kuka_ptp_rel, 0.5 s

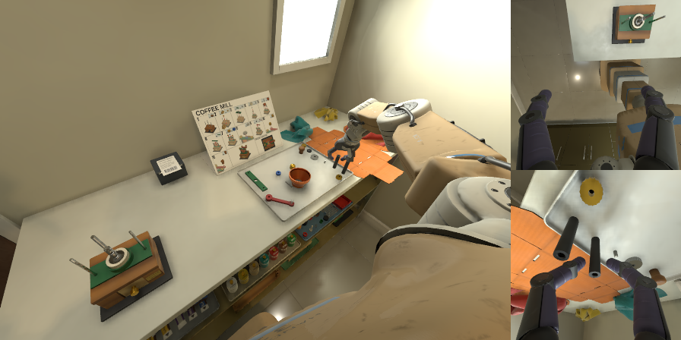R joints 85 61 -122 32 -43 18 33, 408 -754 64, 28 -27 -92, 71 71 0, 29, tips 0 -23 146, 0 23 147. L joints 170 22 -143 100 -76 65 -130, 317 297 438, 0 0 -100, 0 -100 0, 126, tips 0 75 146, 0 -74 147. Torso joints 517. Base. Head -36 42. Camera 87 -51 593, 60 -43 -67, -58 -81 0

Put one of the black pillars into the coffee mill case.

R: PTP_REL {A1 0.10, A2 0.03, A3 -0.10, A4 -0.25, A5 -0.07, A6 0.24, A7 -0.19}
R: GRIP(29.9)
